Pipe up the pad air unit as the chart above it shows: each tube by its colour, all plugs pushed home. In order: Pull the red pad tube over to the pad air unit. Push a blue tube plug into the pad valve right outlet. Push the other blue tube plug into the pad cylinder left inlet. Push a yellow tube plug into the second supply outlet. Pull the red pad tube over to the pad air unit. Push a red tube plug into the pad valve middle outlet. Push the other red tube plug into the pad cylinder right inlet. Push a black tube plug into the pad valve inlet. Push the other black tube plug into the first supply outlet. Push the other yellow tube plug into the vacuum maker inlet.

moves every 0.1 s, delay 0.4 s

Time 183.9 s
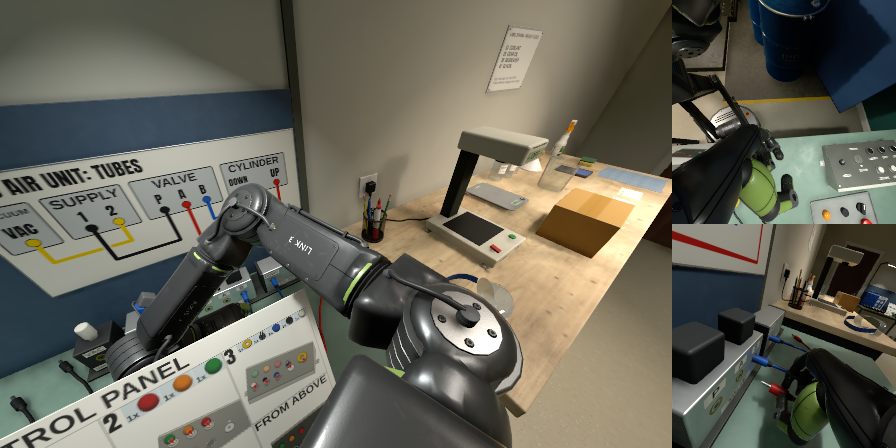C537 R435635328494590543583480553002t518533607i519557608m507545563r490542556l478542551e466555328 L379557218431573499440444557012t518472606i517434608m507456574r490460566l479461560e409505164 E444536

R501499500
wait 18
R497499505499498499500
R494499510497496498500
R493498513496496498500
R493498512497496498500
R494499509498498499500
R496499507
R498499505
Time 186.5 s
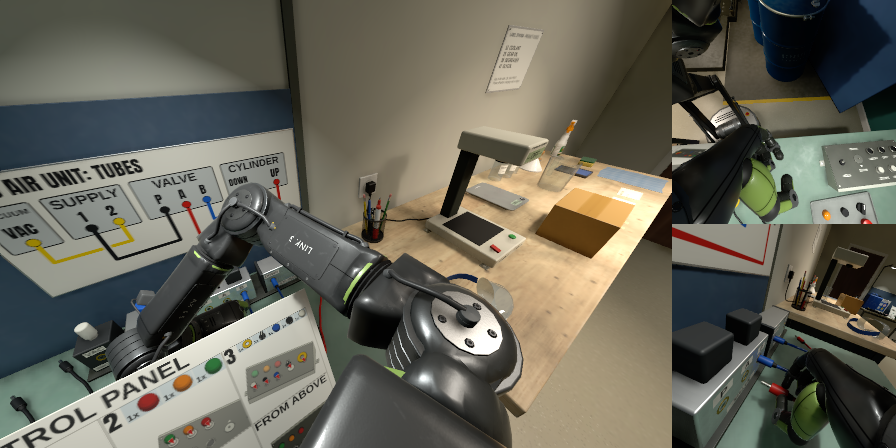C537 R434635330495591541581480556002t518533607i519557608m507545563r490542556l478542551e466554329 L379557218431573499440444557012t518472606i517434608m507456574r490460566l479461560e409505164 E444536

R498499504
R499499504
hold
hold
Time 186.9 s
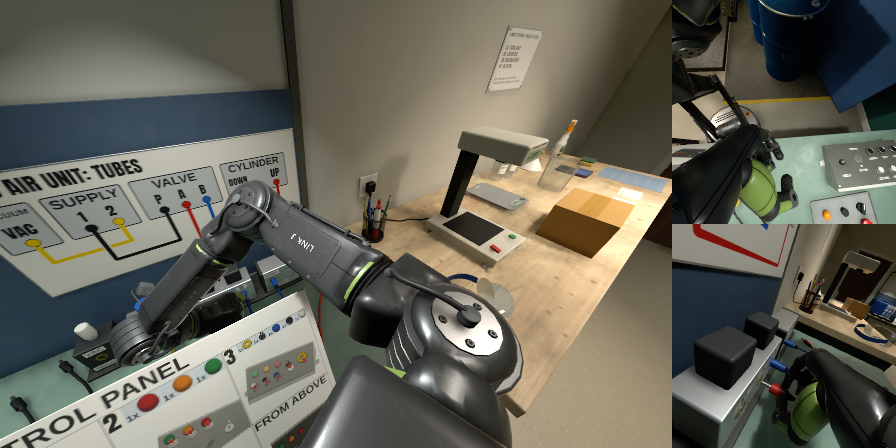C537 R431635334495593537579480559002t518533607i519557608m507545563r490542556l478542551e467554329 L379557218431573499440444557012t518472606i517434608m507456574r490460566l479461560e409505163 E444536

R499499503
hold
R501498501
R502498499
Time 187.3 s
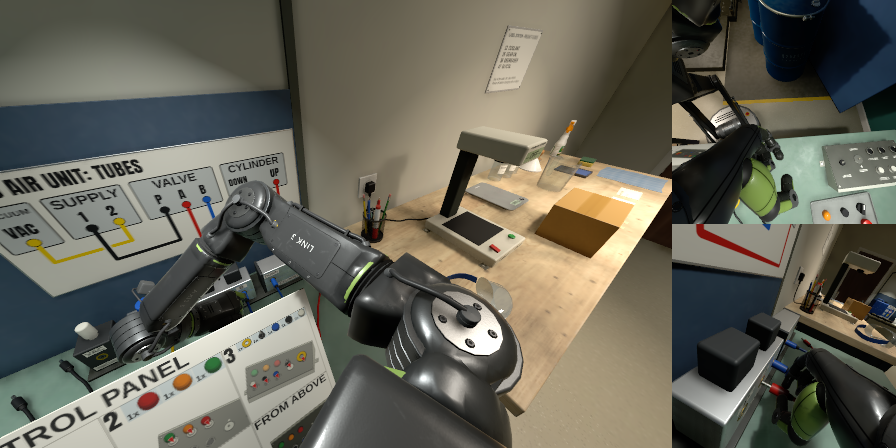C537 R430635335495593537578480559002t518533607i519557608m507545563r490542556l478542551e466554330 L378557219431573499440444557012t518472606i517434608m507456574r490460566l479461560e408505164 E444536

R503499496
R505499495
R504499496
Rt501521485r500501499
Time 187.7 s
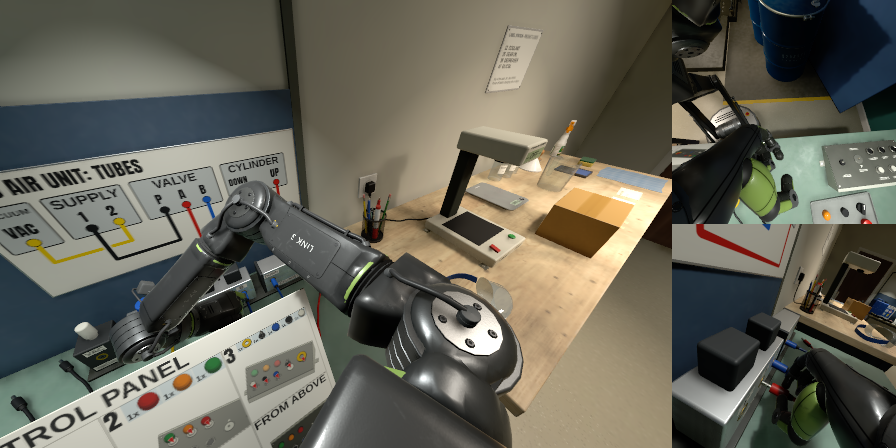C537 R430635335495593537578480559002t518533607i519557608m507545563r490542556l478542551e467554330 L378557219431573499440444557012t518472606i517434608m507456574r490460566l479461560e409505164 E444536

hold
hold
R502500501
R503501501
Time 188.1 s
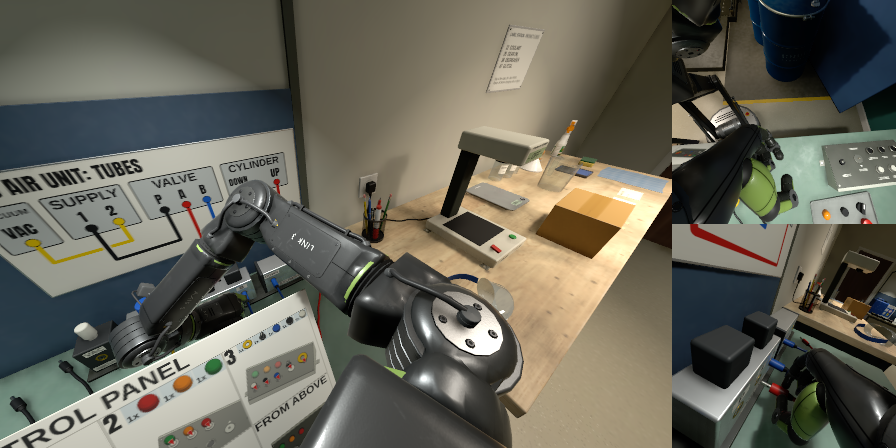C537 R432635333495593537578480559002t518533607i519557608m507545563r490542556l478542551e467554329 L379557218431573499440444557012t518472606i517434608m507456574r490460566l479461560e409505163 E444536

R502501503
R499500505
R498499505
R498499505
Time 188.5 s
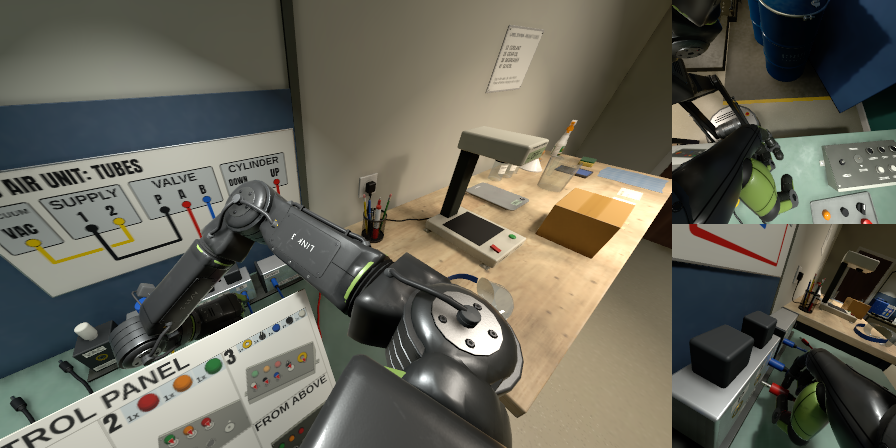C537 R432635333495593537579480559002t518534607i519557608m507545563r490543556l478542550e467554329 L379557218431573499440444557012t518472606i517434608m507456574r490460566l479461560e409505163 E444536

hold
hold
hold
hold
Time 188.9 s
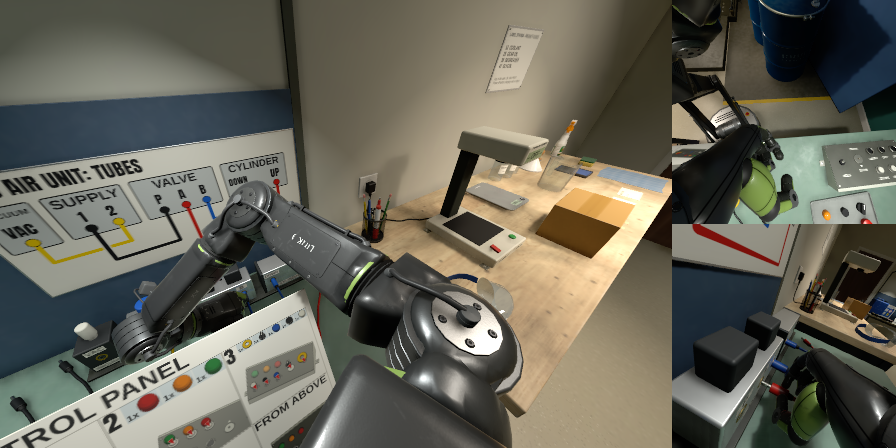C537 R431635335495593537578480559002t518534607i519557608m507545563r490543556l478542550e467554330 L379557218431573499440444557012t518472606i517434608m507456574r490460566l479461560e409505164 E444536

R501499500
R502499498
R504499496
R505499495
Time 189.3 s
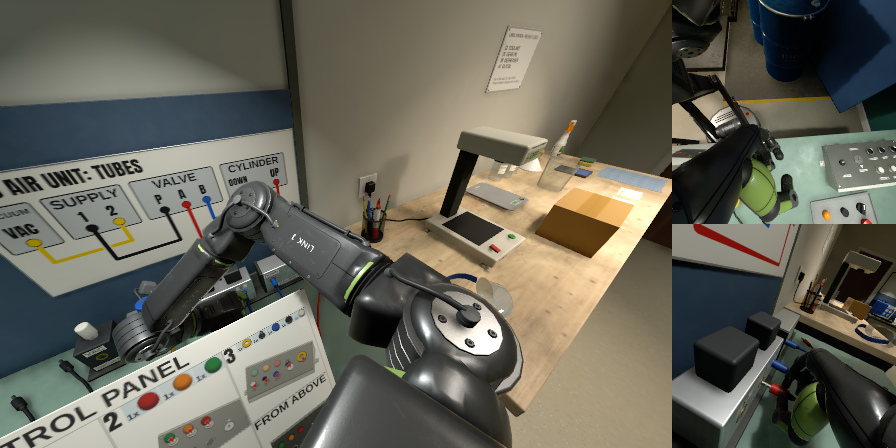C537 R431635335495593537578480559002t518534607i519557608m507545563r490543556l478542550e467554330 L378557219431573499440444557012t518472606i517434608m507456574r490460566l479461560e409505164 E444536

R504498496
hold
hold
hold
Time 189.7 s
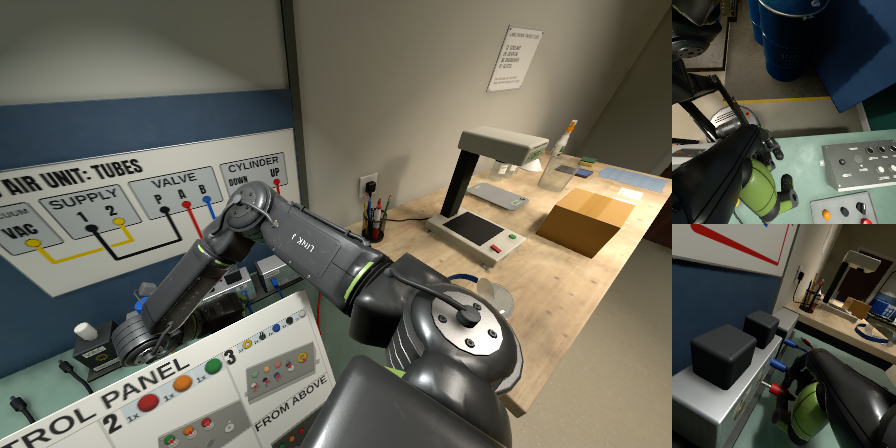C537 R432635334495593537578480559002t518534607i519557608m507545563r490543556l478542550e467554330 L379557218431573499440444557012t518472606i517434608m507456574r490460566l479461560e409505163 E444536

R499497500
R497496500
R497496502
R498498504
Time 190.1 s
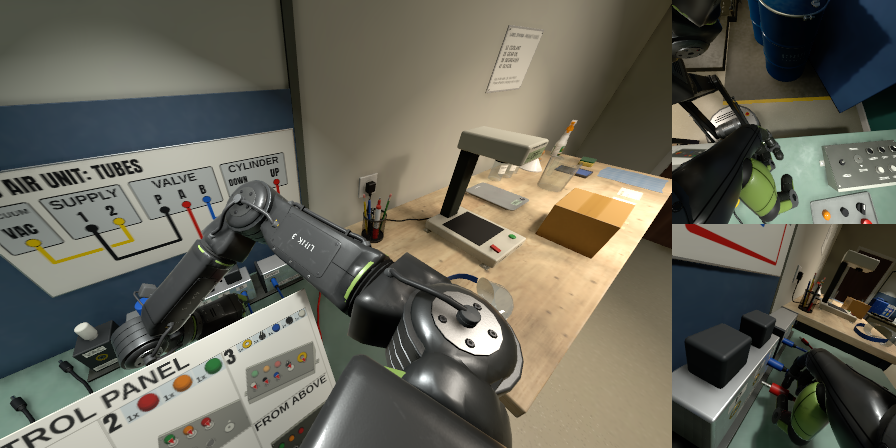C537 R432635333495593537579480559002t518534607i519557608m507545563r490543556l478542550e467554330 L379557218431573499440444557012t518472606i517434608m507456574r490460566l479461560e409505164 E444536

R498499505
R498499505
hold
R499499504
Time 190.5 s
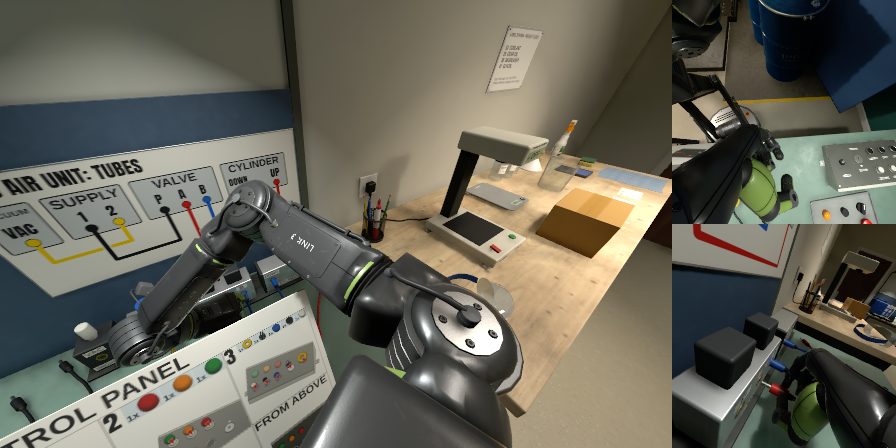C537 R431634334495593537579480559002t518534607i519557608m507545563r490543556l478542550e467554329 L379557218431573499440444557012t518472606i517434608m507456574r490460566l479461560e409505164 E444536

hold
hold
R501499501
R502499499
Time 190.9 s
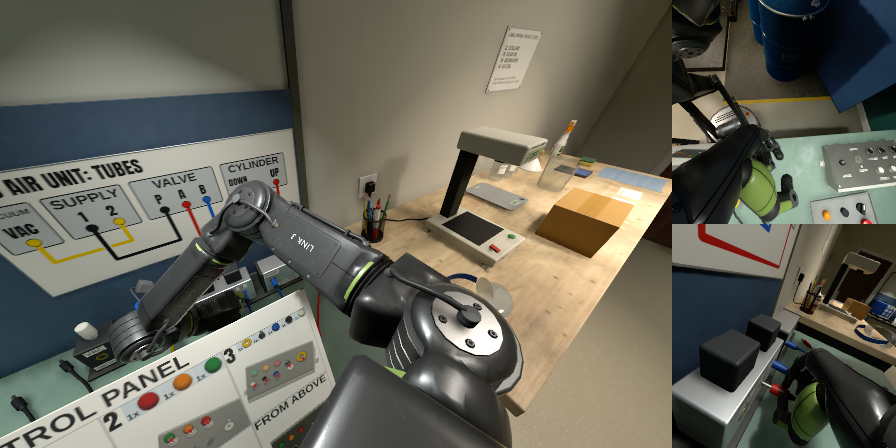C537 R430634335495593537578480559002t517534607i519557608m507545563r490543556l478542550e466554330 L378557218431573499440444557012t518472606i517434608m507456574r490460566l479461560e409505164 E444536

R503499496
R505499495
R504498496
hold
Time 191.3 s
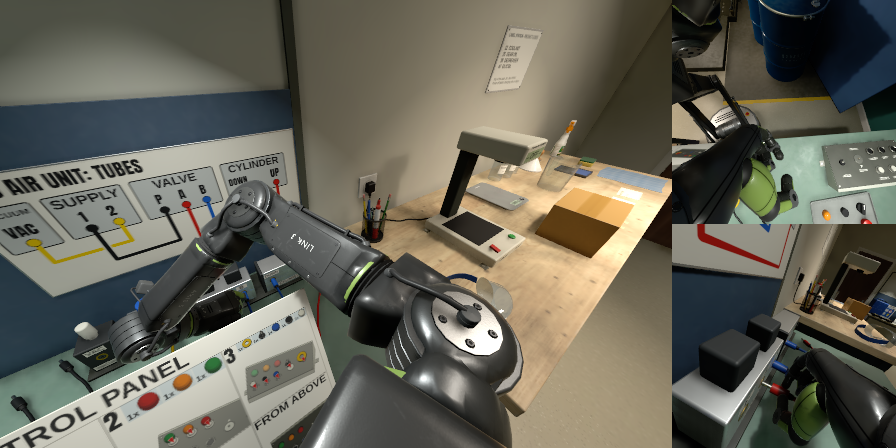C537 R430634335495593537578480559002t517534607i519557608m507545563r490543556l478542550e467554330 L378557219431573499440444557012t518472606i517434608m507456574r490460566l479461560e409505164 E444536

hold
hold
hold
hold
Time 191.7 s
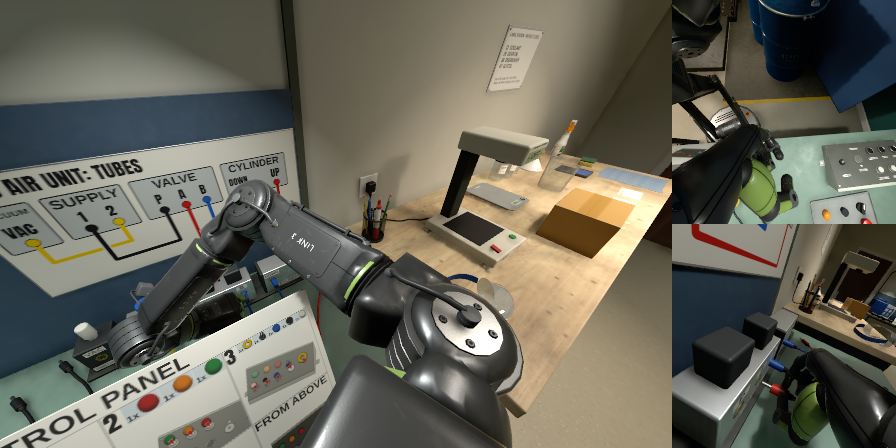C537 R431634333495593537579480559002t517534607i519557608m507545563r490543556l478542550e467554329 L379557218431573499440444557012t518472606i517434608m507456574r490460566l479461560e409505163 E444536

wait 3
R503501501
R504503502
R505504502
R504503502
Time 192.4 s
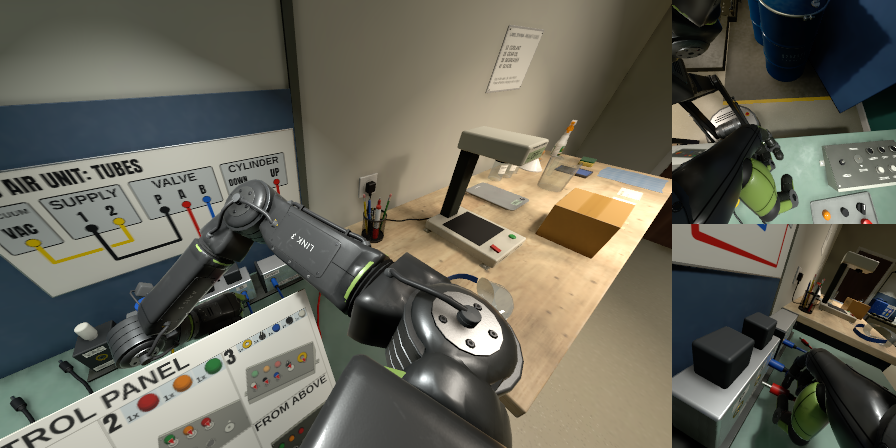C537 R431634333495593537579480559002t517534607i519557608m507545563r490543556l478542550e467554329 L379557218431573499440444557012t518472606i517434608m507456574r490460566l479461560e409505164 E444536

R501502503
R499500505
R498499505
R498499505
